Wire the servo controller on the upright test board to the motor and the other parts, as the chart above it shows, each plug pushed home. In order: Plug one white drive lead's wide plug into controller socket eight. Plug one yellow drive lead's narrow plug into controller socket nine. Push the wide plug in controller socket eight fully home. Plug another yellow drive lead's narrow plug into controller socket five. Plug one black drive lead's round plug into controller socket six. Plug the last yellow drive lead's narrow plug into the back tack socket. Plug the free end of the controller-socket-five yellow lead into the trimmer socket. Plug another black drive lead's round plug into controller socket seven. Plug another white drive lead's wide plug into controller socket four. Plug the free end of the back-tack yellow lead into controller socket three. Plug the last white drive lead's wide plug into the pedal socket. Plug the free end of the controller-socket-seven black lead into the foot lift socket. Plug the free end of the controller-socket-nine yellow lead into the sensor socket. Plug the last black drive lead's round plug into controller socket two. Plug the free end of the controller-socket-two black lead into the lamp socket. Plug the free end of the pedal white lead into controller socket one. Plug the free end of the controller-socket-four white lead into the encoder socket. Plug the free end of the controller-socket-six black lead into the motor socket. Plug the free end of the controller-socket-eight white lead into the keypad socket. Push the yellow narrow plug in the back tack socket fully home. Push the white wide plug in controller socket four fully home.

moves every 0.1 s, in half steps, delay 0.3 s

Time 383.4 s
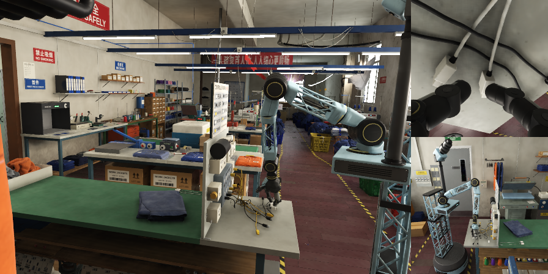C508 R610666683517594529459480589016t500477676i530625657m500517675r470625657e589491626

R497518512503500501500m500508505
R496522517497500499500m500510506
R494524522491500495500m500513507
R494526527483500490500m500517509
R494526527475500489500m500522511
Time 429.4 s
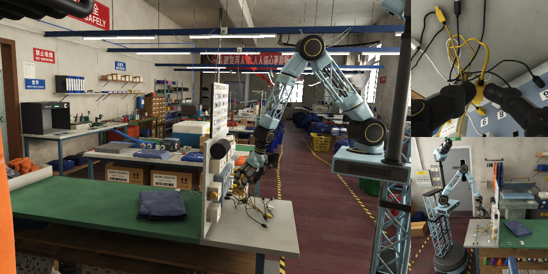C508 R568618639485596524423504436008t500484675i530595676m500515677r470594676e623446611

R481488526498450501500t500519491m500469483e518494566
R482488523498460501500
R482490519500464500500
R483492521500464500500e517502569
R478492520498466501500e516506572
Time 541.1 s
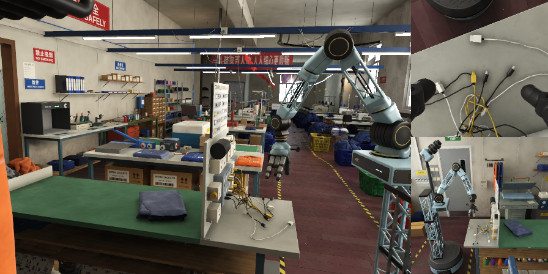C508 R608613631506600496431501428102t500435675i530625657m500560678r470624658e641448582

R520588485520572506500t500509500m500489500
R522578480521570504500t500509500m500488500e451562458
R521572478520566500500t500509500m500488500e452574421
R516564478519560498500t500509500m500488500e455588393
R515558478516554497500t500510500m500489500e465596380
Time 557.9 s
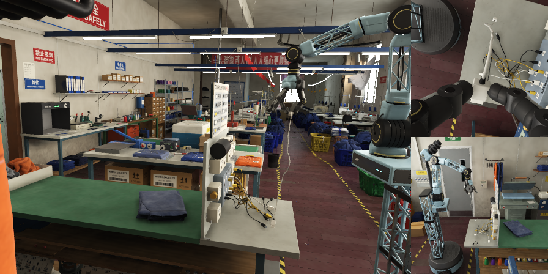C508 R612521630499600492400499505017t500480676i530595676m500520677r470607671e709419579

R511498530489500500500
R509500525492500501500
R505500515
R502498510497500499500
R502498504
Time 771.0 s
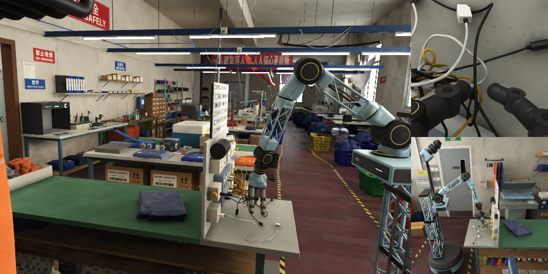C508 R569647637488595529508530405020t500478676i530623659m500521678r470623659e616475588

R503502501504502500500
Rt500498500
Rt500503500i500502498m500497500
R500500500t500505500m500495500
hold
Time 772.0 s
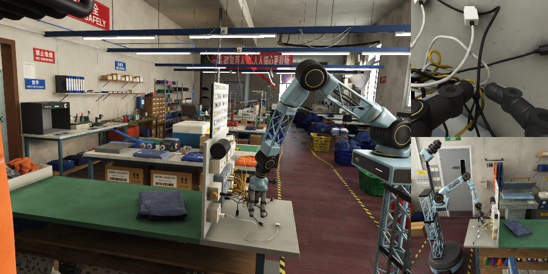C508 R570647637487592536507537408010t500482676i530621660m500515678r470623659e614479575

Rt500506499m500495500
Rt500507499m500495500
Rt500507499m500494500
Rt500502499m500494499
Rt500508497i500503497m500490496r500501499
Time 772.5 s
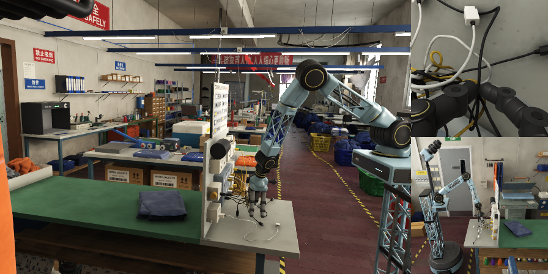C508 R570647637487592536507537408000t500487677i530621661m500509679r470623659e614479575

Rt500514494i500499501m500482491r500497502
Rt500518492i500495504m500477488r500493506
Ri500493505r500492506
Ri500492506r500494505
Ri500492505r500495504
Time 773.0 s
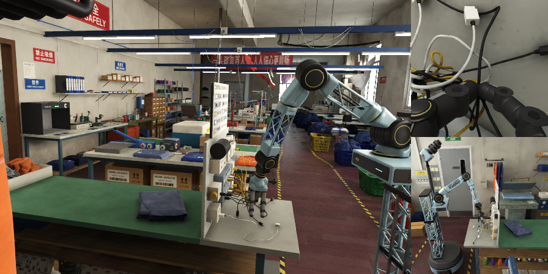C508 R570647637487592536507537408000t500489677i530618663m500507679r470617664e614479575

Ri500492505r500494504
Ri500493504r500497502
Ri500493504r500499501
Ri500493504
R502500499t500515493i500496502m500479489r500503498
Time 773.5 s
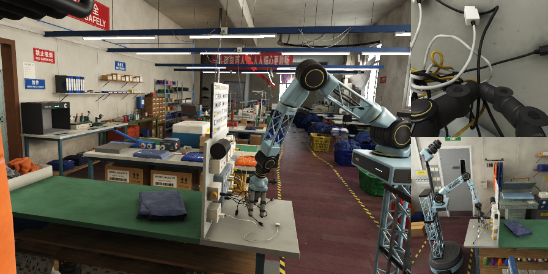C508 R570647637487592536507537408000t500489677i530606671m500507679r470606672e614479575

R507500501500498500500t500507495i500506496m500489493r500507495
R514498503500496500500t500496498i500516490m500504498r500512491
R520498502500496500500t500490499i500518488m500513499r500509493
R523498503500496500500t500489500i500516489m500514500r500507494
R524502505t500489501i500511491r500507494
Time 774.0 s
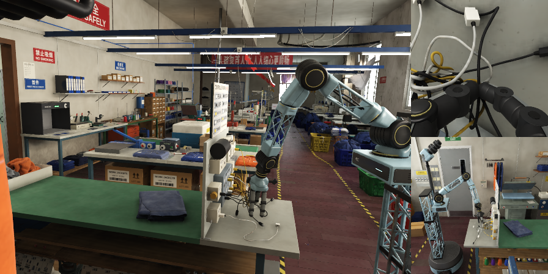C508 R571647637486592536508538408000t500488676i530607670m500508678r470613666e615479574

R519508505500498500500t500494501m500504501r500507494
R515514504500498500500t500499500
R511518506
R507520506m500499500
R505520507t500501500
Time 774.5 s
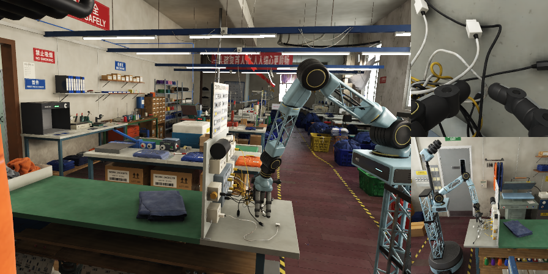C508 R577649638485592536511537408021t500476676i530624657m500521678r470624658e615480572

R502520505t500501500
R501520506
R500516504t500501500
R500512504
hold
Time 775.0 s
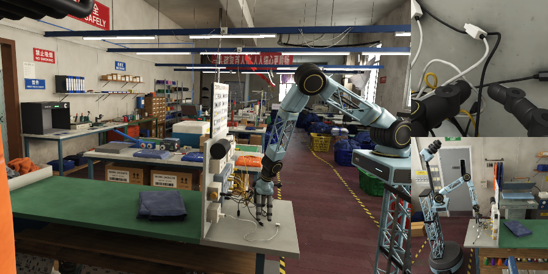C508 R578654639485592536511538408020t500477676i530625657m500520678r470625657e612484572

hold
Rm500499500
Rt500504500m500496500
Rm500495500
Rt500505500m500495500
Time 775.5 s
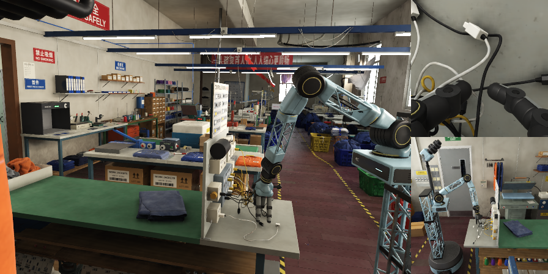C508 R578656640485592536511538408019t500478676i530625657m500520678r470625657e611487572

Rt500505500m500495500
Rt500505500m500495500
Rt500505500m500495500
Rt500505500m500494500
Rt500505500m500494500
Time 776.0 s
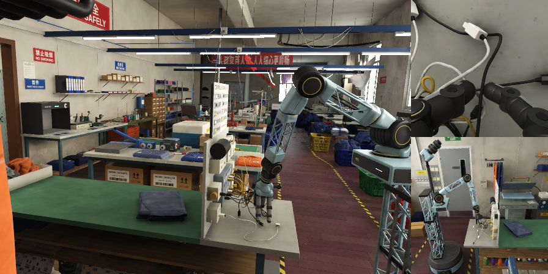C508 R578656640485592536511538408005t500484676i530625657m500513678r470625657e611487572

Rt500505500m500494499
Rt500506500m500493499
Rt500506497i500499501m500490496r500499501
Rt500511495i500494505m500482492r500496504
Rt500517492i500493506m500474487r500492507
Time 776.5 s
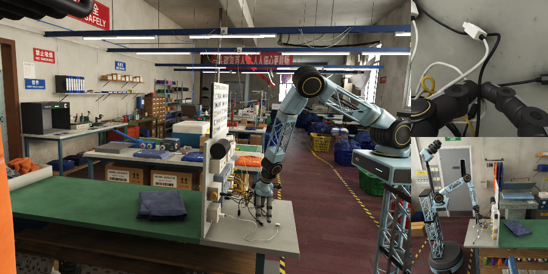C508 R578656640485592536511538408000t500487677i530625657m500510680r470625657e611487572

Ri500493506r500491507
Ri500492506r500492507
Rt500515493i500492506r500492506
R504498498i500492506r500492505
R509496496i500492505r500492505
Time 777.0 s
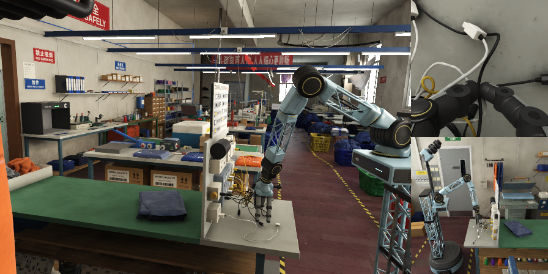C508 R578656640485592536511538408000t500490676i530618663m500508679r470616664e611487572

R516490491r500494504
R527484486499502498500r500493504
R534480483i500495503r500495503
R540478482501502497500i500494503r500497501
R541474480500502496500r500498501
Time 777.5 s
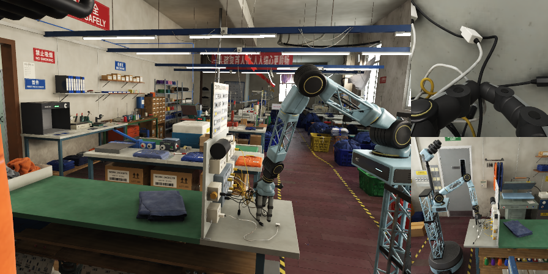C508 R581654638486592536511537408000t500490676i530605671m500508679r470604672e613484570

R538472477i500496502r500498501
R533468475497504497500i500496502r500497501
R528462470494508496500
R522458466494508496500r500498501
R520456465493508494500r500497501
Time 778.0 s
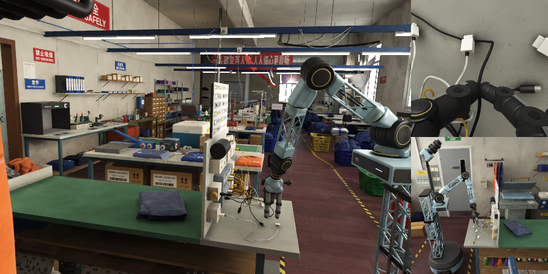C508 R590647633488593536510537408000t500490676i530599675m500508679r470600674e617478565

R517456464491510495500i500499500
R517458469492510497500
R515464474492508497500i500499500
R510474478
R506486489497502497500
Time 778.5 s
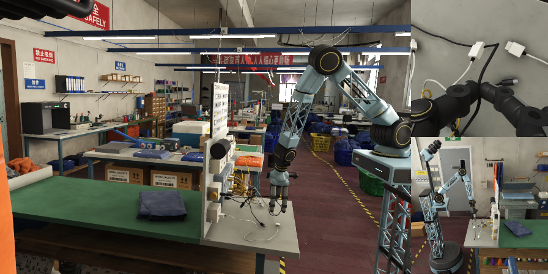C508 R596636624494595531504531405000t500490676i530595676m500508679r470595676e627463571

R502496495497502499500
R500498500
hold
hold
hold
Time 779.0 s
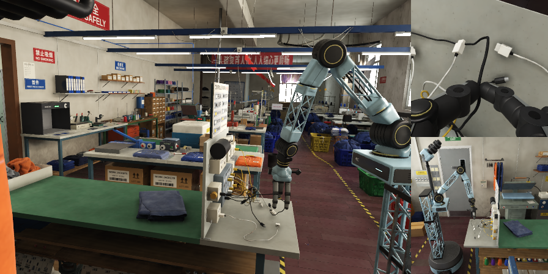C508 R598631620496596528501528404000t500490676i530595676m500508679r470595676e632456576

R500500500
hold
hold
R497490499499500498500
R495476498499502498500
R490458498497504497500
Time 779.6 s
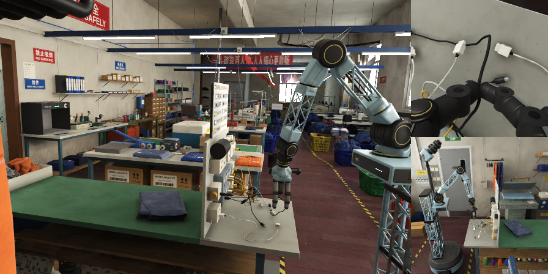C508 R598631620496596527501527404000t500490676i530595676m500508679r470595676e632456577

R486444497496504495500
R480436500494504496500
R478436499492506497500
R471438499492506497500
R464444503490504498500
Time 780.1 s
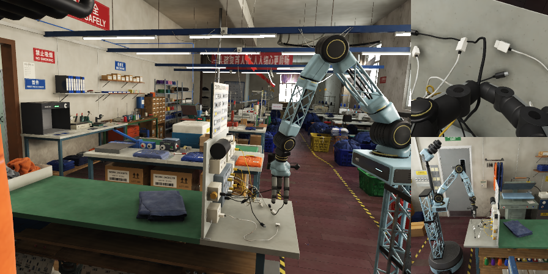C508 R596621620499597525499525403000t500490676i530595676m500508679r470595676e641447586

R462450503489504500500
R466456506489504500500
R475466502491502500500
R483478501494502501500
R492490501
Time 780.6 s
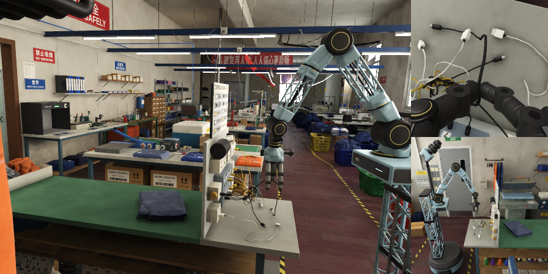C508 R587606620501598518495518402000t500490676i530595676m500508679r470595676e649440598

R496496502498500501500
hold
hold
hold
R502500499
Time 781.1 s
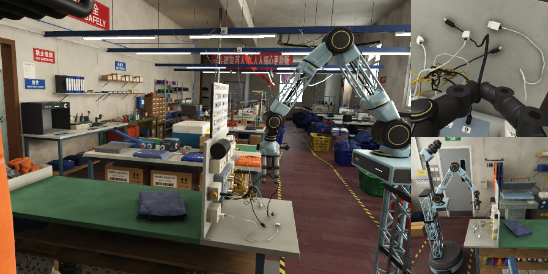C508 R584602620501599514494514401000t500490676i530595676m500508679r470595676e650440601

hold
hold
hold
hold
hold
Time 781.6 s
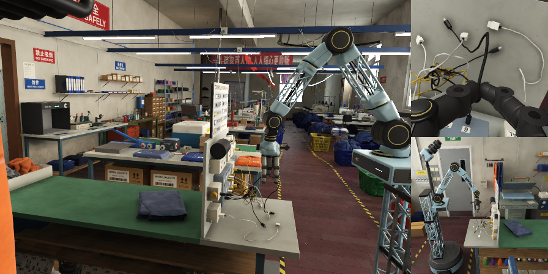C508 R584602620501599514494514401000t500490676i530595676m500508679r470595676e650440601

hold
hold
R503496497
R505492496
R507490495
R507490495498500501500
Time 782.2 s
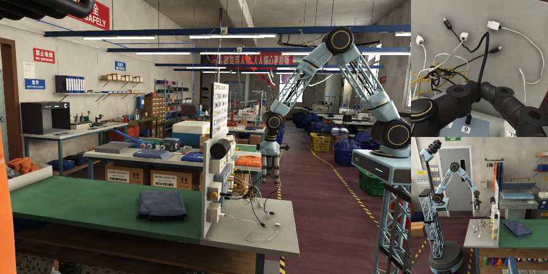C508 R584602620501599514494514401000t500490676i530595676m500508679r470595676e651439601

R504490494
R505488496
R507490495
R507490495
R507490495497500499500
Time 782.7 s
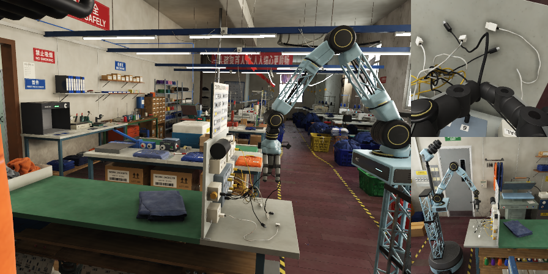C508 R585599619501599513494513401000t500490676i530595676m500508679r470595676e653438601

R506490493
R507490495
R506490493
R504490494
R505490496
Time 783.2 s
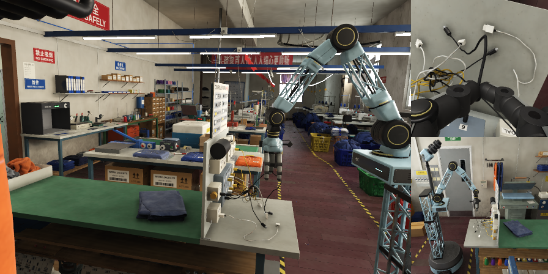C508 R587597617501599512494512401000t500490676i530595676m500508679r470595676e656436601

R505490496498500501500
R507490495
R507490495
R505492496
R505492496497500499500
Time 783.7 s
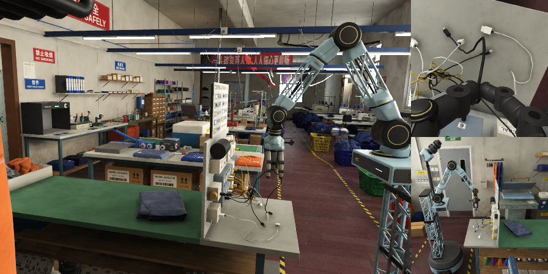C508 R588595616500599511494511401000t500490676i530595676m500508679r470595676e658435601

R507492495
R507490497
R507490495
R504490494
R504490494498500501500
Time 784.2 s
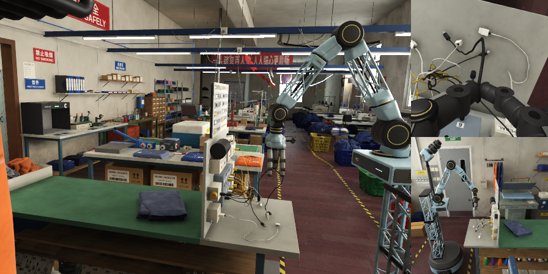C508 R590592615501600510494510401000t500490676i530595676m500508679r470595676e661433601

R505490496
R507490495
R506492493
R503494497
R502496499
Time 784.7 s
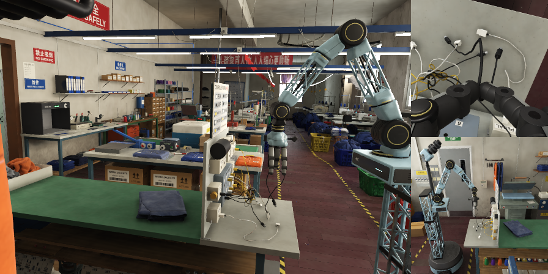C508 R591590613500600509494509401000t500490676i530595676m500508679r470595676e665431600

hold
hold
hold
hold
hold
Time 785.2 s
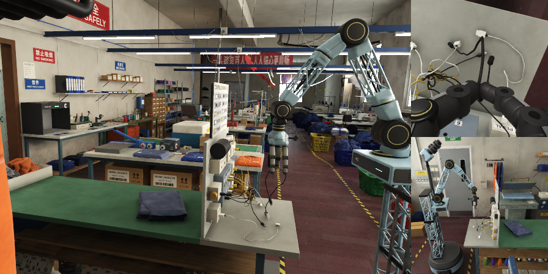C508 R592589612500600509494509401000t500490676i530595676m500508679r470595676e666431600

hold
hold
hold
hold
hold
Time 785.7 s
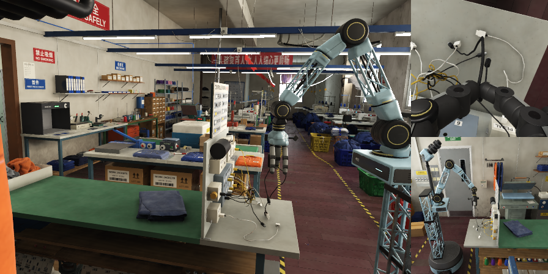C508 R592589612500600509494509401000t500490676i530595676m500508679r470595676e665431600

hold
hold
hold
hold
hold
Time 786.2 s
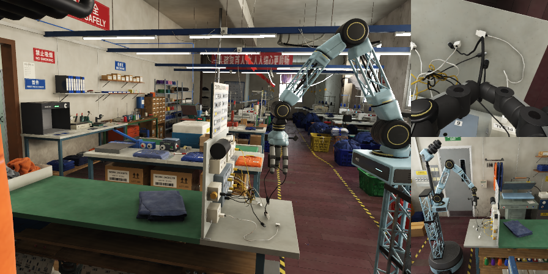C508 R592589612500600509494509401000t500490676i530595676m500508679r470595676e665431600

hold
hold
hold
hold
R500496496497500499500
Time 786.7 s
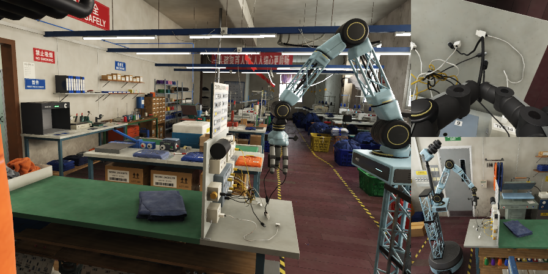C508 R592589612500600509494509401000t500490676i530595676m500508679r470595676e665431600

R502490490
R504484483497502499500
R507478475496504500500
R508474473493504499500
R508470474493504499500
R508468483495504498500
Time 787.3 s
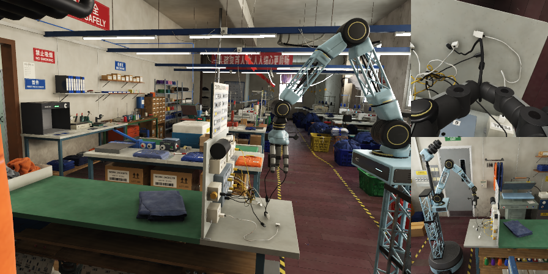C508 R592586610501600507493507400000t500490676i530595676m500508679r470595676e668429600

R509466492495504498500
R509462500495502498500
R510460507495502498500
R510462509497504497500
R508466509497504499500
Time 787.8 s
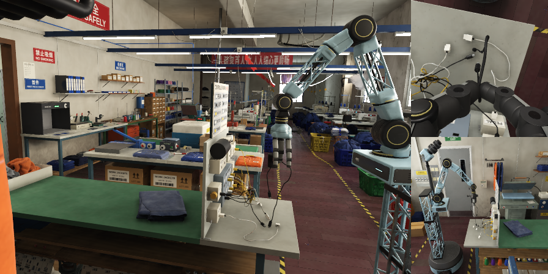C508 R595578605502600502490502401000t500490676i530595676m500508679r470595676e676426600

R508474508497502499500
R506482504
R503492501
hold
hold
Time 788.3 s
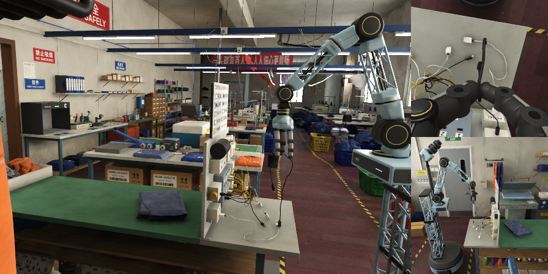C508 R597569607503600499487500401000t500490676i530595676m500508679r470595676e682424600

R501500502
hold
hold
hold
hold
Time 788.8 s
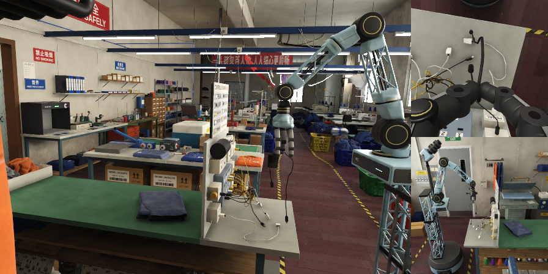C508 R597568607503600499487499401000t500490676i530595676m500508679r470595676e683424600

hold
hold
hold
hold
hold
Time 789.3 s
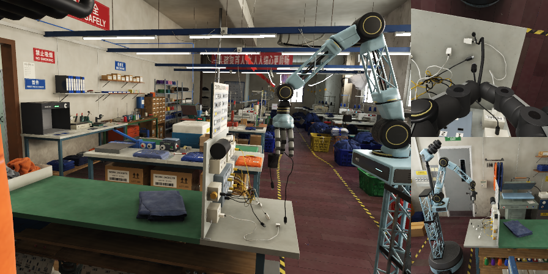C508 R597568607503600499487499401000t500490676i530595676m500508679r470595676e683424600

hold
hold
hold
hold
hold
